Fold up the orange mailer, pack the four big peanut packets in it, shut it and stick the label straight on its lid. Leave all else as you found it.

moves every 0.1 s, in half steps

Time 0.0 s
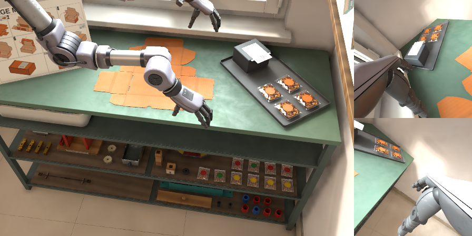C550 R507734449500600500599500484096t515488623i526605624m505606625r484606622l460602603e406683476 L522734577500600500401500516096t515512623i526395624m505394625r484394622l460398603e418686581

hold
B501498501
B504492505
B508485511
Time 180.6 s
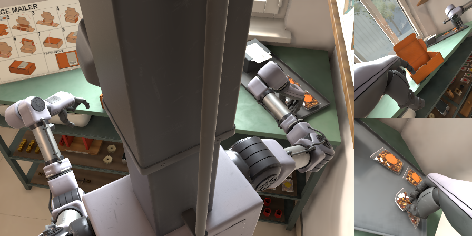C550 R602763485504599487594500534004t515535624i521554626m505554625r489549622l471550610e596723403 L408738455527593526449537422045t515495625i524413626m505457574r489460566l473463560e421735364

hold
hold
R499498499
R499478499
R499454499
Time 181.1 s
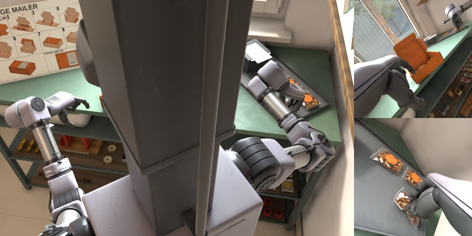C550 R602762485504599487594500534005t515534624i521553626m505554625r489548621l471550610e597722403 L408738455527593526449537422045t515495625i524413626m505457574r489460566l473463560e421735364

R490426501500494500500
R477412502501488501500
R455432498504478504500
R434462495504468504500
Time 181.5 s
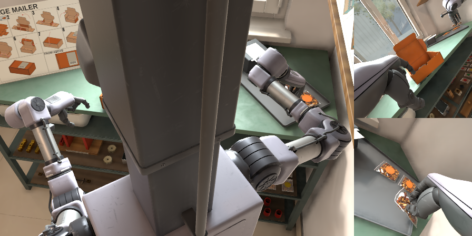C550 R597746485505599489591500542005t515534624i521553626m505554625r489548621l471550610e606707404 L408738455527593526449537422045t515495625i524413626m505457574r489460566l473463560e421735364

R423484492504462504500
R420492494504462507500
R424494496504462507500
R422494497504460507500
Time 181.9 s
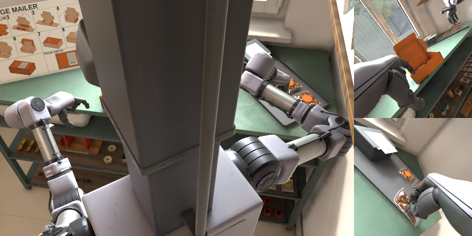C550 R580743484504600494575501566005t515534624i521553626m505554625r489548621l471550610e608704403 L408738455527593526449537422045t515495625i524413626m505457574r489460566l473463560e421735364

R424496496505462506500
R422494494507464507500
R422494494505462506500
R424494496505462506500
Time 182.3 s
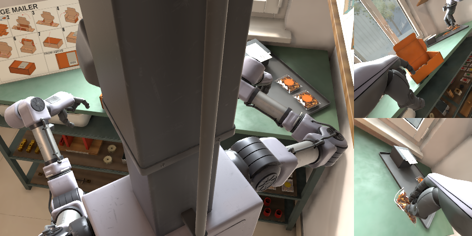C550 R563742483501600499552501585005t515534624i521553626m505554625r489548621l471550610e602717402 L408738455527593526449537422045t515495625i524413626m505457574r489460566l473463560e421735364

R424496496505464506500
R425496495505462506500
R424496493504462507500
R423496492504462507500
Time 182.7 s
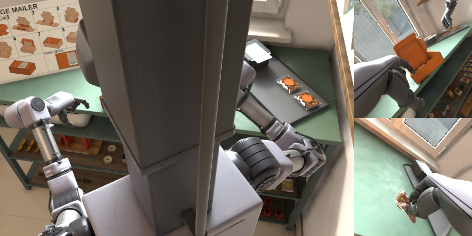C550 R546741482496600502526499597005t515534624i521553626m505554625r489548621l471550610e590730402 L408738455527593526449537422045t515495625i524413626m505457574r489460566l473463560e421735364

R418496490504464507500
R416496487505464509500
R413498484504464510500
R410500481502462511500
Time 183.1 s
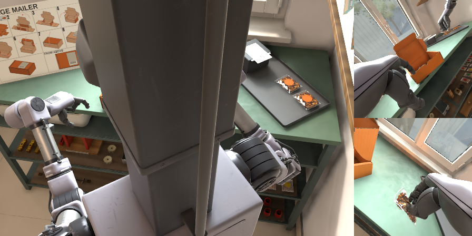C550 R527740480490599503498497600005t515534624i521553626m505554625r489548621l471550610e574741402 L408738455527593526449537422045t515495625i524413626m505457574r489460566l473463560e421735364

R405500475504462513500
R402500472502464514500
R401502471501466513500
R402502472501464513500
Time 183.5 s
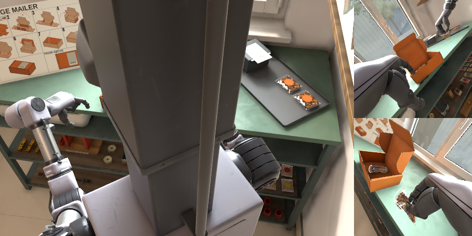C550 R506740474480598501471493596005t515534624i521553626m505554625r489548621l471550610e553750399 L408738455527593526449537422045t515495625i524413626m505457574r489460566l473463560e421735364

R409502477502464511500
R417500483505464509500
R424502490508464503500
R432502496511464501500
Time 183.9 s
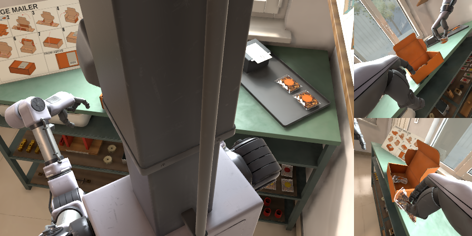C550 R486740471475597498446487584005t515534624i521553626m505554625r489548621l471550610e535752397 L408738455527593526449537422045t515495625i524413626m505457574r489460566l473463560e421735364

R442500504513464499500
R449500509516466497500
R450500513517466495500
R450502516517468492500
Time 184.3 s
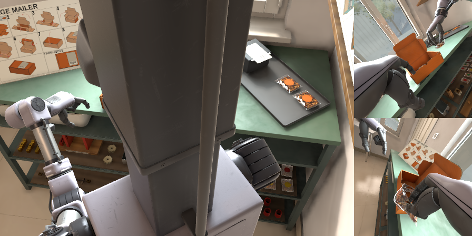C550 R474741473477597503426481564005t515534624i521553625m505554625r489548621l471550610e525750399 L408738455527593526449537422045t515495625i524413626m505457574r489460566l473463560e421735364

R448502526519472488500
R444502537522476483500
R444504551522484477500
R447510558523496474500
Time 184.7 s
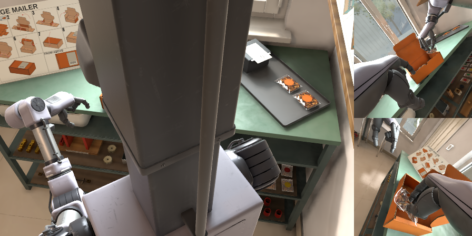C550 R463741481489598514413483547005t515534624i521553625m505554625r489548621l471550610e510743403 L408738455527593526449537422045t515495625i524413626m505457574r489460566l473463560e421735364

R462528556518500478500
R481548547511502485500
R498556531506502492500
R506554516
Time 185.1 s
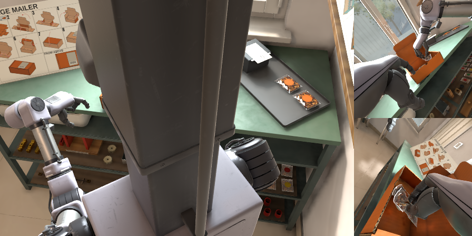C550 R458750492501597522412490546005t515534624i521553625m505554625r489548621l471550610e504739404 L408738455527593526449537422045t515495625i524413626m505457574r489460566l473463560e421735364

R505550506
R503544503
R501538501
R500534500
